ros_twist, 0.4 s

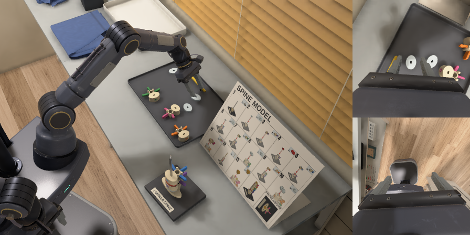R 370 -151 1043, 0 0 -100, 0 -100 0, 110. L 334 701 835, 50 -5 -86, -9 -100 0, 51. Base. Camera 866 -298 1981, -35 55 -76, 85 53 -1

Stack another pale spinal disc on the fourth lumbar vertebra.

right_twist: {linear: {x: 0.000, y: 0.000, z: 0.000}, angular: {x: 0.00, y: 0.00, z: 0.00}}
right_gripper: {position: 0.110}
left_twist: {linear: {x: 0.002, y: -0.001, z: -0.003}, angular: {x: 0.00, y: 0.00, z: 0.00}}
left_gripper: {position: 0.051}
cmd_vel: {linear: {x: 0.000, y: 0.000}, angular: {z: 0.000}}
